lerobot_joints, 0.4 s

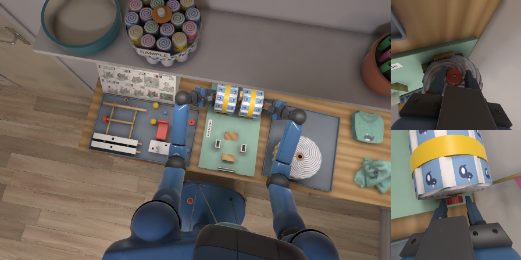R joints 6 27 82 34 -84 -101, 680 -158 94, 42 51 -75, 87 1 49, 46. L joints 4 26 81 39 -81 78, 679 124 94, 42 -59 -69, 86 1 52, 46. Torso joints 719. Base. Camera 209 128 1312, 22 4 -98, 18 -98 0
{"right_j1.pos": 6.4, "right_j2.pos": 26.7, "right_j3.pos": 81.9, "right_j4.pos": 33.9, "right_j5.pos": -84.1, "right_j6.pos": -101.1, "right_grip.pos": 49, "left_j1.pos": 4.5, "left_j2.pos": 25.7, "left_j3.pos": 80.9, "left_j4.pos": 38.8, "left_j5.pos": -80.6, "left_j6.pos": 78.3, "left_grip.pos": 49, "t1.pos": 719.3, "forward.pos": 0.0, "left.pos": 0.0, "turn_left.pos": 0.0}

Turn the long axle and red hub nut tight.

{"right_j1.pos": 7.2, "right_j2.pos": 15.7, "right_j3.pos": 89.4, "right_j4.pos": 41.6, "right_j5.pos": -62.8, "right_j6.pos": -117.3, "right_grip.pos": 49, "left_j1.pos": 3.7, "left_j2.pos": 44.9, "left_j3.pos": 52.2, "left_j4.pos": 36.1, "left_j5.pos": -98.8, "left_j6.pos": 92.1, "left_grip.pos": 49, "t1.pos": 719.3, "forward.pos": 0.0, "left.pos": -0.1, "turn_left.pos": 0.0}
